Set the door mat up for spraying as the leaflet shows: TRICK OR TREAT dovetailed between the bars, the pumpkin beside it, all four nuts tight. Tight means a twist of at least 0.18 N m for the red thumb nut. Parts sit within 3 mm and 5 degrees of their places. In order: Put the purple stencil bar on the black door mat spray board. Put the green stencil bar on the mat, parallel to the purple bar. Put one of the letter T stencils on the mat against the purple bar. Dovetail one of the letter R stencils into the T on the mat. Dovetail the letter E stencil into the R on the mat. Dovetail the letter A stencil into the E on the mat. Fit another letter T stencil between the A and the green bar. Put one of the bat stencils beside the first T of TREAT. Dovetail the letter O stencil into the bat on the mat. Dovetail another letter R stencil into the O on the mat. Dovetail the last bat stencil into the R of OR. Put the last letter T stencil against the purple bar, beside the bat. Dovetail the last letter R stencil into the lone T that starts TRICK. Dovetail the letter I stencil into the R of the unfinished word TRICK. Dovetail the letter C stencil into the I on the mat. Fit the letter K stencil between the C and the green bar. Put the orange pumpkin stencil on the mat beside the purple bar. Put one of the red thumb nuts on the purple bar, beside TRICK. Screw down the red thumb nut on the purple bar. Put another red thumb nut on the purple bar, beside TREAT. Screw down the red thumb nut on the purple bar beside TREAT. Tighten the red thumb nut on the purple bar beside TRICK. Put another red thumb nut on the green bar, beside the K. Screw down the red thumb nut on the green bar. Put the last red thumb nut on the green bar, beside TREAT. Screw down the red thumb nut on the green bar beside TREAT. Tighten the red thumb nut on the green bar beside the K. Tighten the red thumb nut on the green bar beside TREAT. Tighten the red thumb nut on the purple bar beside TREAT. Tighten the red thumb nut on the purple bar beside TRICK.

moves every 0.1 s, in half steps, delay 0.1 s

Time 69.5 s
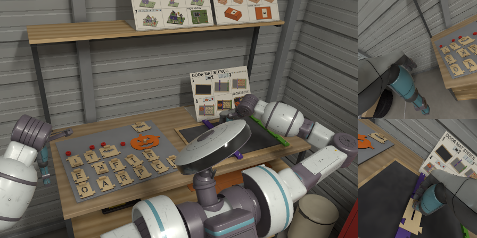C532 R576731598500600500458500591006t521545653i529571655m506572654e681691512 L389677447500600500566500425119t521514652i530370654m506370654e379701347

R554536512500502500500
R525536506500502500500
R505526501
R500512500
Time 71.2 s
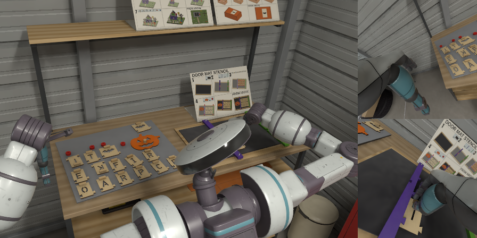C532 R586743599499600500458499591006t521545653i529571655m506572654e687696504 L389677447500600500566500425119t521514652i530370654m506370654e379700347

R498506501
hold
R500500500
hold
hold
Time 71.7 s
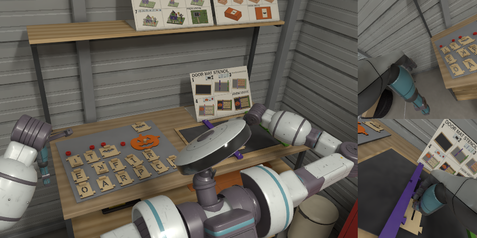C532 R586743599499600500458499591006t521545653i529571655m506572654e687696503 L389677447500600500566500425119t521514652i530370654m506370654e379700347

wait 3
Rt501513496i500491497m500496498
Rt500501500i500499500m500499500
Rt500499500i500501500m500501500
hold
Rt500500499i500501500m500501500
Rt500499500i500502500m500501500
Rt500496500i500507500m500505500
Rt501494500i500508500m500505500
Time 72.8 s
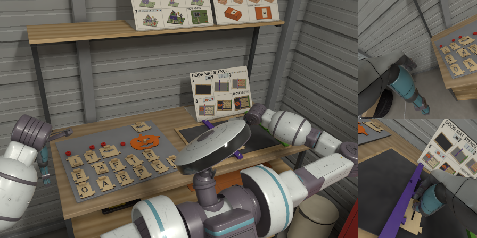C532 R586743599499600500458499591010t521542653i529572654m506574655e687696503 L389677447500600500566500425119t521514652i530370654m506370654e379700347

Rt501494500i500509500
Rt501495500i501508501
R499500503t500499501
Rt500501500i501507502
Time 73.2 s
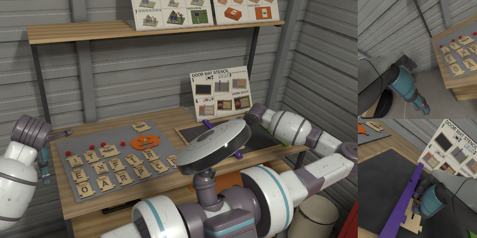C532 R586743599499600500458499591021t522536653i530576653m506578655e687696503 L389677447500600500566500425119t521514652i530370654m506370654e379700347

R498498501t500502500i501507502
R498496501i500508503
R498490501t500499500i500509502m500501500
R498478501
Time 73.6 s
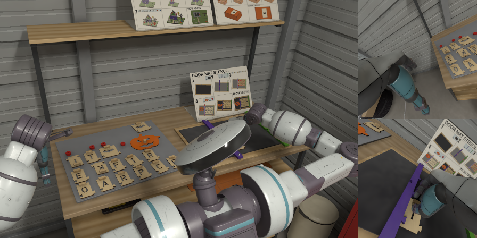C532 R586742599499600500458499591021t522537653i530579654m506578655e687696503 L389677447500600500566500425119t521514652i530370654m506370654e379700347

R486468497m500501500
R467458485i500497500
R444462473i500494499
R424480464501498497500
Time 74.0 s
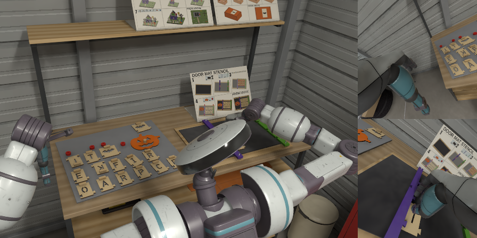C532 R581735597499600500458499591025t522536653i530584656m506579655e686695505 L389677447500600500566500425119t521514652i530370654m506370654e379700347

R412496460
R407502459500498500500
R407502456498496501500e459476551 Le500498500
R407498456e453472554
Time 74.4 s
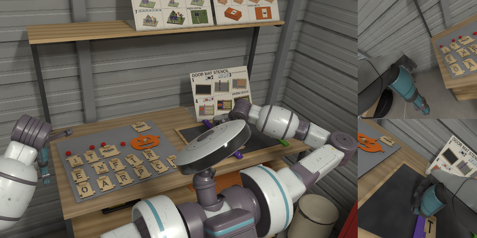C532 R562734588500600501457499590023t522536653i530580655m506579655e679691515 L389677447500600500566500425119t521514652i530370654m506370654e379700347

R408498458500498500500e448476557
R408502458e444476558
R408502458500498500500e439476558
R408500458e431472559
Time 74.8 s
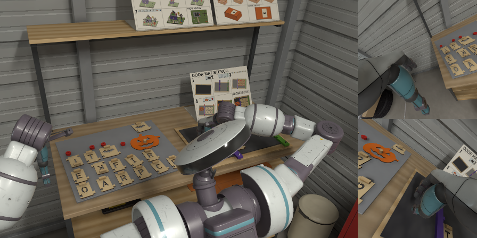C532 R542733579500600500455500589023t522536653i530580655m506579655e668686527 L389677447500600500566500425119t521514652i530370654m506370654e379700347

R408500458500498500500
R407500456500496500500
R407502456e414478555
R408500458e412474551
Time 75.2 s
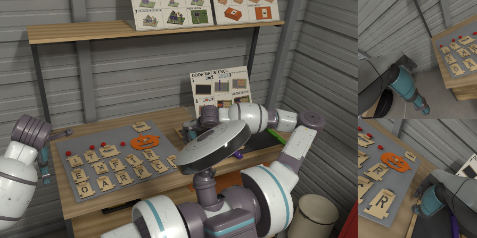C532 R521733569500600500454500589023t522536653i530580655m506579655e652680540 L389677447500600500566500425119t521514652i530370654m506370654e379700347

R414504459500498500500e415474545
R421512464
R444520473
R470526485498498501500
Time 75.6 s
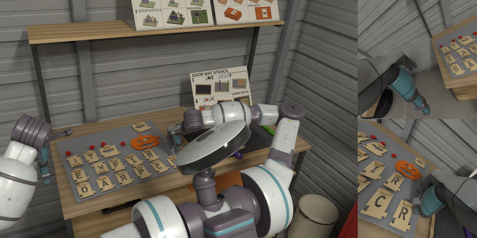C532 R503735561501600500453500588023t522536653i530580655m506579655e633675550 L389677447500600500566500425119t521514652i530370654m506370654e379700347

R492524495
hold
hold
hold
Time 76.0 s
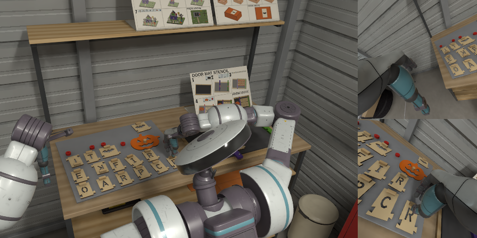C532 R502739560500600500452500588023t522536653i530580655m506579655e629677552 L389677447500600500566500425119t521514652i530370654m506370654e379700347

hold
R498516501
R500528500
R500534500
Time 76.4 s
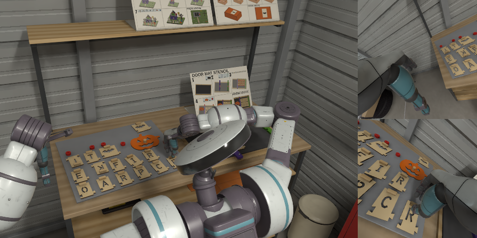C532 R501741560500600500452500588023t522536653i530580655m506579655e629678552 L389677447500600500566500425119t521514652i530370654m506370654e379700347

R500530500e497508502
R500520500
R500506500
hold
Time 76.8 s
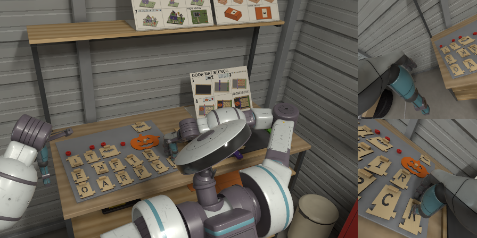C532 R501745560500600500452500588023t521536653i530580655m506579655e628680553 L389677447500600500566500425119t521514652i530370654m506370654e379700347

Rt500501500i500498500m500498500
Rt500504500i500495500m500495500
Rm500495500
Rt500505500i500495500m500494500
Rt500505500i500495500m500494500
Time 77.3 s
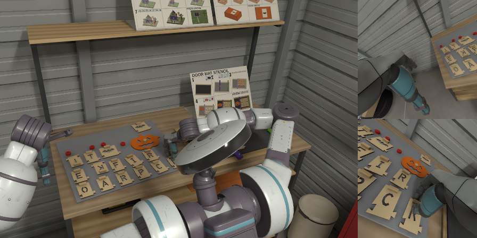C532 R501745560500600500452501588017t521538653i530576655m506575655e628680553 L389677447500600500566500425119t521514652i530370654m506370654e379700347

Rt500505500i500495500m500494500
Rt500506500i500494500m500500499
Rt500507500i500500499
Rt500507499i500501499
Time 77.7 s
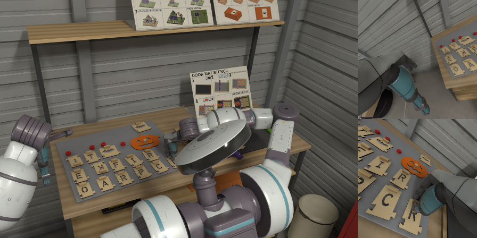C532 R501745560500600500452500588010t521541654i530572655m506572655e628680553 L389677447500600500566500425119t521514652i530370654m506370654e379700347

Rt500504499i500497499m500499500
Rt501511496i499489497m500495498
Rt502520493i499483495m500492497
R500504500t503527490i499480493m501490496
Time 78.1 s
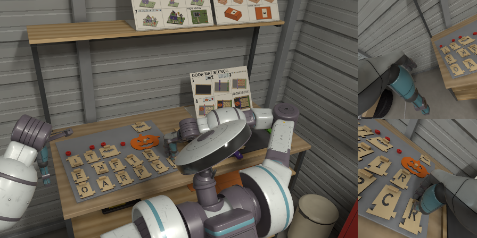C532 R501745560500600500452500588008t521544654i530571655m506572654e628680553 L389677447500600500566500425119t521514652i530370654m506370654e379700347

R500492500
R503474501
R509448504t503527490
R519434507i499483493e521470485
